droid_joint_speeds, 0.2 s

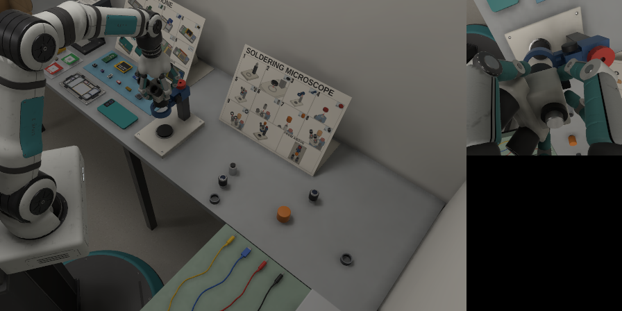R joints -47 22 100 -1 57 85, 428 397 988, 3 1 -100, 79 -61 1, 61, tips 0 -41 144, 34 -8 145, 22 27 145, -23 33 144, -40 -13 146. Torso joints 637. Base. Camera 386 -641 1930, 17 59 -79, 97 -26 2

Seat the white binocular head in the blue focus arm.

[-0.04, 0.03, 0.04, 0.00, -0.07, 0.04, 0.71, 0.000, 0.002, -0.005, 0.000, -0.007, 0.000, -0.001, 0.005, 0.000, 0.000, 0.000, 0.000, 0.001, 0.007, -0.005, 0.000, 0.000, 0.000, 0.00]
